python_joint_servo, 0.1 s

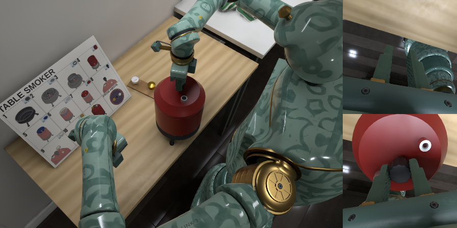R joints 102 19 -88 109 -119 112 37, 381 -27 1111, 0 0 -100, 29 -96 0, 30. L joints 116 62 -113 113 128 -100 73, 423 311 1073, -1 1 -100, -12 -99 -1, 22. Torso joints 386. Base. Camera 150 464 1812, 24 -45 -86, -88 -48 1
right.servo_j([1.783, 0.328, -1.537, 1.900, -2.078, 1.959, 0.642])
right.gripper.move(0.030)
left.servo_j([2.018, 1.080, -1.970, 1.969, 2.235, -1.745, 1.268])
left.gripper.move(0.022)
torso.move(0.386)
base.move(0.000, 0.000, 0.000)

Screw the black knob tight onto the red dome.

right.servo_j([1.721, 0.329, -1.488, 1.906, -2.150, 2.015, 1.082])
right.gripper.move(0.000)
left.servo_j([2.020, 1.079, -1.970, 1.967, 2.237, -1.747, 1.268])
